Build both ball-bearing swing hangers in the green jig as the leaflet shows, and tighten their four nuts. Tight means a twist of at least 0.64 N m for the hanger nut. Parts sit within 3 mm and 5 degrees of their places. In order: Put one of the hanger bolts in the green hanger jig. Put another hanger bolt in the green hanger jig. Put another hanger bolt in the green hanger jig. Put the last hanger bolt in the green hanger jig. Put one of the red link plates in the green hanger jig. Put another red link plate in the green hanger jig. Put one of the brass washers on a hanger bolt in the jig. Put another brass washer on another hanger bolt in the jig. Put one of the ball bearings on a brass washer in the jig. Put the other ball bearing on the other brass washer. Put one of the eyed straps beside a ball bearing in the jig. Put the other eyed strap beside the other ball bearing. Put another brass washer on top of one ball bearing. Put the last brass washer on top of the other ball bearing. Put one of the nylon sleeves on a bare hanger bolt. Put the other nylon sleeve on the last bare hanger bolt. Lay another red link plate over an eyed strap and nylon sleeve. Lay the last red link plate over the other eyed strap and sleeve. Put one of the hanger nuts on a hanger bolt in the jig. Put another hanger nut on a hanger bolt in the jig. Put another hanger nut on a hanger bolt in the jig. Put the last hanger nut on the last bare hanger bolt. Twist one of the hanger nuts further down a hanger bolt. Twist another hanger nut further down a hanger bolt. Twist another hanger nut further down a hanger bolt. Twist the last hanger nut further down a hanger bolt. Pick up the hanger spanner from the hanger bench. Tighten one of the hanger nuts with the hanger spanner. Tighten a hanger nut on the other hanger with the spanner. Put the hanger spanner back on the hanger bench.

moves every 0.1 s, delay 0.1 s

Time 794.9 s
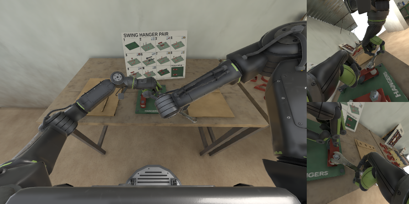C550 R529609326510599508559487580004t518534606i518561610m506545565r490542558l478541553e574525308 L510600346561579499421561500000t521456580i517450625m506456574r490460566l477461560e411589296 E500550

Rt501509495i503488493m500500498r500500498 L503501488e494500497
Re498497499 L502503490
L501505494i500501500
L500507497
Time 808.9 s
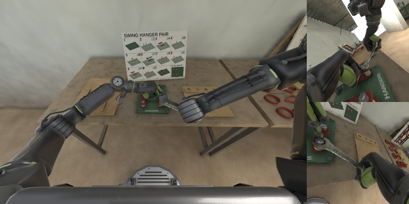C550 R540611319502600500553499585000t516543605i519550608m507545562r490543556l478542551e592525302 L510603343562579500421562500000t521456580i517449625m506456574r490460566l477461560e409591294 E500550

Li500502499
hold
hold
R500498500 Li501509497
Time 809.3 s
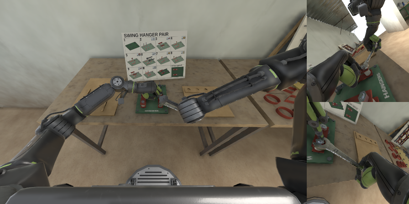C550 R540611319502600500553499585000t516543605i519550608m507545562r490543556l478542551e592525302 L510603343562579499421562500000t521456580i517448625m506456574r490460566l477461560e409591294 E500550

R500496500i505479481 Li501506498
Rt504512492i503487488m500500502r500499502l501499501
Rt502494499i500506497m500499507r500499504l501497503 Li501506498
Rt501484501i498519499m500499510r500496507l501498507
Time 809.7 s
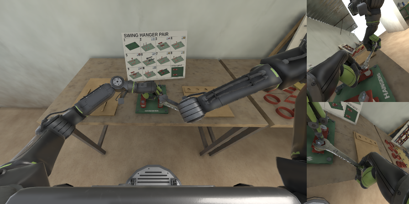C550 R540610319502600500553499585000t516543605i519551607m507545564r490542558l478540552e592525302 L510603343562579499421562500000t521456580i517449625m506456574r490460566l477461560e409591294 E500550

Rt500481502i497522500m500499509r500498508 Li501507498
Ri497520500m499500507
Rt500491502i498511498m499500506l500500502
Rt500496500i499504499m500500503 L501507499i501508497
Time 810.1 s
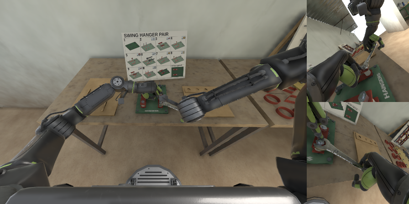C550 R540610319502600500553499585020t517524607i516576607m506544574r490540565l479539558e592525302 L510603343562579499421562500000t521456580i517450625m506456574r490460566l477461560e409591294 E500550

R501499500500499500500i500497500m500500501r500500501l500500501
R502499502500497500500i501495501m500500499 L500507499i502508497
R503499504500495500500 L499507499
R504498505500495500500m500500499
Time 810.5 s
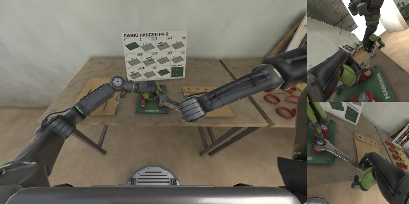C550 R541610320502600500550499587021t517522606i517572607m506544575r490540566l479539559e594525300 L510603343562579500421562500000t521456580i518450625m506456574r490460566l477461560e409591294 E500550

R503498505500495500500i500499500
hold
R501499500500499500500 Li501509496
Li501510496
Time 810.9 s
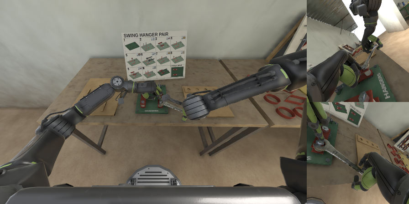C550 R542610322502600500545499589020t517522606i517572607m506544575r490540566l479539559e596524299 L510603343562579500421562500000t521456580i518449625m506456574r490460566l477461560e409591294 E500550

Li501511496
hold
Li501512495
R499499499
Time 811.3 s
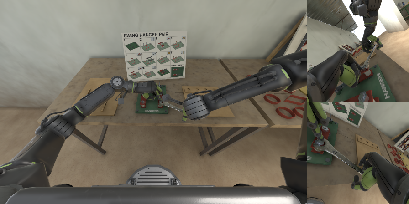C550 R542610322502600500545499589020t517522606i517572607m506544575r490540566l479539559e596524299 L510603343562578499422562500000t521456580i517451625m506456574r490460566l477461560e409591294 E500550

R498500499
Li502511495
Li502512495
hold
R500499499 Li503514494
R498498500t500502500i500498500 Li503516493
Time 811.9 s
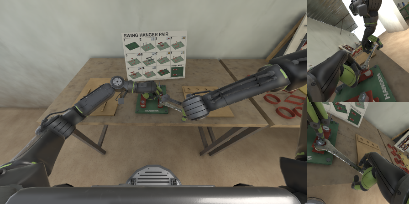C550 R541610321502600500545499589020t517522606i517572607m506544575r490540566l479539559e596525299 L510603343562578499422562500000t521456580i517451625m506456574r490460566l477461560e409591294 E500550

R494496502t501508498i501492497m500500497r500500498l500500498 Li503515494
R490496505500501500500t500504499i500496499m500500499r500500499l501500500
R486497507500502500500t501510497i502491497m500500497r500500498l500500498
R484499508500502500500t500499501i500499501m500500501r500500501l500500501
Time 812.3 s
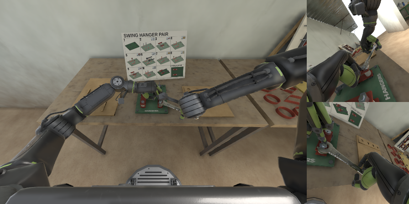C550 R537609323501600500547499588011t517528605i518566606m506544573r490540565l479539559e592524301 L510603343562578500422562500000t521456580i517453624m506456574r490460566l477461560e409591294 E500550

R485499508500502500500t501504499i501495499m500500499r500500498l500500499e483498508 Li502512494
R485499507500502500500t500495502i499506503m500500502r500500501l500500501
R485498507i499505502m500500502r500500501
R488499505500501500500 Li500514494
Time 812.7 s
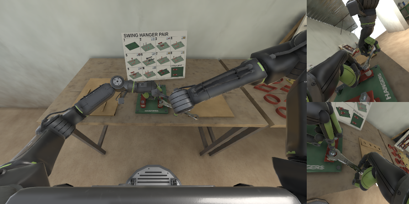C550 R531609327502600500549499587013t518528606i518567608m506543573r490540565l478539559e585524304 L510603343562578500422562500000t521456580i521452625m506456574r490460566l477461560e409591294 E500550

R494499502 Li498512495
Li499512494
hold
hold
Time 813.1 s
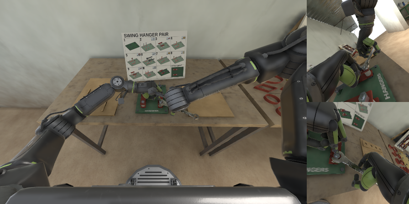C550 R529609328501600500549500587015t517526606i517569608m506543574r490540566l478539559e583524305 L510603343562578500422562500000t521456580i522454624m506456574r490460566l477461560e409591294 E500550

R500499499 Li498511494
Li498511494
R499498498 Li498510495
R500498499
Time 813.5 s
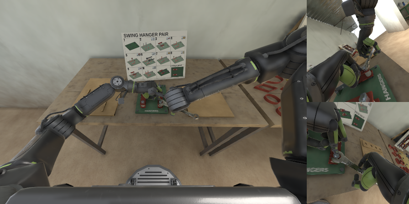C550 R529609327501600500549499587015t517526606i517569608m506543574r490540566l478539559e583524305 L510603343562578500422562500000t521456580i517454624m506456574r490460566l477461560e409591294 E500550

L499509499i502511495
Li502510495
hold
Ri500499500 Li501511495
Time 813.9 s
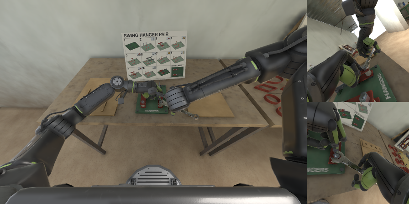C550 R529609327501600500549500587015t517526606i517569608m506543574r490540566l478539559e584524305 L510603343562578499422562500000t521456580i518453624m506456574r490460566l477461560e409591294 E500550

R500499500t500503499i500497499m500500499r500500499 Li500510496
R501499501t500505500i500495500m500501500r500500501 Li499509496
R501499501i501495500m500501500 Li498513494
Ri501495500m500500501r500500501 Li502511495
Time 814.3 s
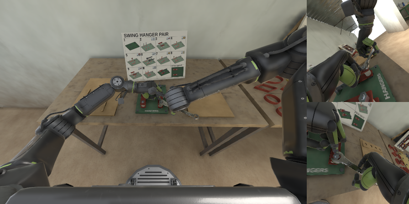C550 R530608328501600500549499587009t517530606i518564608m506544574r490540566l478539559e584524305 L510603343562578500422562500000t521456580i517453624m506456574r490460566l477461560e409591294 E500550

Ri501495500 Li503513494
Rt500501500i500497500 Li503513494
Rt500502500i499501500 Li504514494
Rt500503498i500495497m500500499r500500499
Rt502512494i503486492m500500497r500500497l501500498 Li503513494
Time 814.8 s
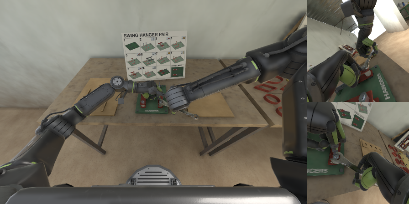C550 R530609328501600500549500587006t517532607i518563608m506544575r490540566l478539559e584524305 L510603343562578499422562500000t521456580i517454624m506456574r490460566l477461560e409591294 E500550

Rt503519489i505479487 Li503511495
Rt503521488i505479486m500500497r500500497l501501497
Rt502522488i504479487m500500497r500500497 Li502510495
Rt502521489m500500497r500500497l500500498
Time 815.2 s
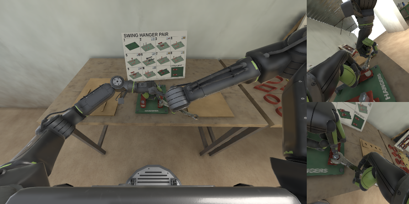C550 R530608328501600500549500587003t518534605i518559607m506544571r490540563l479540556e584524305 L510603343562578499422562500000t521456580i517454624m506456574r490460566l477461560e409591294 E500550

Rt502519490i504480488m500500497r500500497l500500498 Li503511495
Rt502516491i504482489m500500497r500500497l500500498 Li503513494
Rt501513493i503484491m500500497l500501498
Rt501510495i503487493r500501498 Li504514494
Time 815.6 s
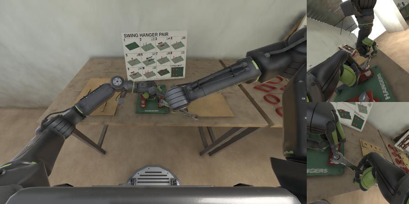C550 R530608328501600500549500587002t518534605i518560608m506544567r490540559l479540554e584524305 L510603343562578499422562500000t521456580i517454624m506456574r490460566l477461560e409591294 E500550

Rt500507497i502490495
Rt499505498i499493497m500500501r499502500l500500501 L499508499i503513494
Rt499502499i496496498m500500502r499501502 L499501499i503511495
Rm500500503r500500503l500499502 L499494500
